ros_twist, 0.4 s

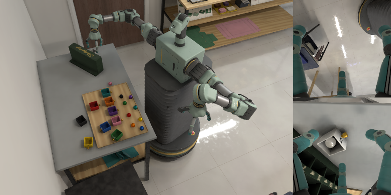R 283 -675 57, 17 6 -98, -68 73 -7, 101, tips 0 -58 147, 51 29 147, -51 29 146. L 299 426 310, 0 0 -100, 0 -100 0, 142, tips 0 82 147, 71 -41 147, -71 -41 147. Base. Camera 974 855 1467, -39 -48 -79, -78 62 1

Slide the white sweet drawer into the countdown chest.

right_twist: {linear: {x: 0.026, y: -0.059, z: 0.011}, angular: {x: -0.27, y: 0.35, z: -0.41}}
right_gripper: {position: 0.106}
right_thumb: {thumb_x: 0.000, thumb_y: -0.008, thumb_z: 0.000}
right_index: {index_x: 0.005, index_y: 0.004, index_z: 0.002}
right_middle: {middle_x: -0.006, middle_y: 0.003, middle_z: -0.002}
left_twist: {linear: {x: 0.000, y: 0.000, z: 0.000}, angular: {x: 0.00, y: 0.00, z: 0.00}}
left_gripper: {position: 0.142}
left_thumb: {thumb_x: 0.000, thumb_y: 0.000, thumb_z: 0.000}
left_index: {index_x: 0.000, index_y: 0.000, index_z: 0.000}
left_middle: {middle_x: 0.000, middle_y: 0.000, middle_z: 0.000}
cmd_vel: {linear: {x: 0.000, y: 0.000}, angular: {z: 0.000}}
